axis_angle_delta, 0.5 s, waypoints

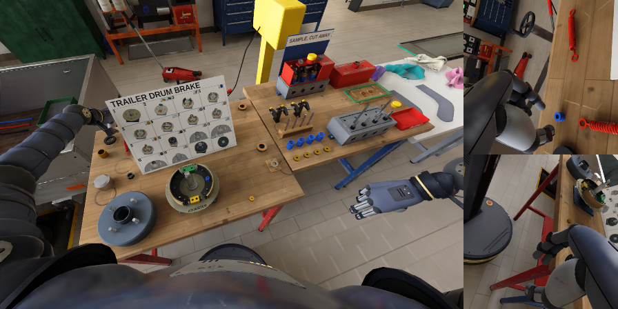R 290 -379 986, 0 0 -100, -18 98 0, 36, tips 15 21 124, 24 72 126, 6 72 125, -10 40 66, -21 39 59. L 634 565 903, 13 31 -94, -92 39 0, 13, tips 15 -27 124, 16 -66 125, 7 -43 74, -10 -40 66, -22 -39 59. Base. Head 4 56. Camera 121 5 1501, 56 4 -83, 7 -100 0

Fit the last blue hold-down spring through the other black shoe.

right position: 0.0 0.0 0.0; gripper: 3.6; thumb: -0.1 0.0 0.0; index: 0.0 0.0 0.0; middle: 0.0 0.0 0.0; ring: 0.0 0.0 -0.1; little: -0.1 0.0 0.0
left position: 0.0 -0.1 -1.9; rotation: 0.48 -0.71 0.52 0.3; gripper: 1.3; thumb: 0.0 -0.1 0.0; index: 0.0 0.1 0.0; middle: 0.0 0.0 -0.1; ring: 0.0 0.0 -0.1; little: 0.1 0.0 0.0
base: 0.0 0.0 0.0
